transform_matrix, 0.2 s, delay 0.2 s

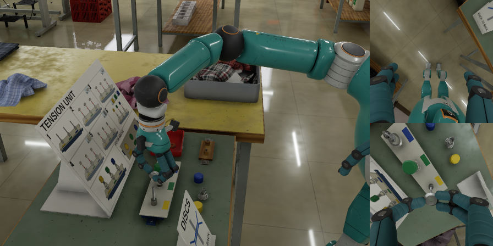R 614 -385 120, 0 0 -100, -18 98 0, 17, tips 0 -19 130, 12 15 130, -12 15 130. L 435 63 283, 0 0 -100, 0 -100 0, 126, tips 0 75 145, 12 -74 147, -12 -74 147. Camera 1033 243 734, -54 -66 -52, -77 63 0
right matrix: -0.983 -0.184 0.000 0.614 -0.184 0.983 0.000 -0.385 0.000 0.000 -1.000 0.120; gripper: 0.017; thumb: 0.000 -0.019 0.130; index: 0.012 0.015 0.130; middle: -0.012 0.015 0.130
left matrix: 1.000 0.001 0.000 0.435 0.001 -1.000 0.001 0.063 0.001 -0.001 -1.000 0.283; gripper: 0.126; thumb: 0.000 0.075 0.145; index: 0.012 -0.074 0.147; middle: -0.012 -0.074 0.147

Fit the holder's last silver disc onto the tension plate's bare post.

right matrix: -0.976 -0.218 0.008 0.620 -0.218 0.976 0.000 -0.382 -0.008 -0.002 -1.000 0.120; gripper: 0.002; thumb: 0.000 -0.016 0.128; index: 0.012 0.012 0.129; middle: -0.012 0.012 0.129
left matrix: 1.000 0.001 0.000 0.435 0.001 -1.000 0.000 0.063 0.000 0.000 -1.000 0.284
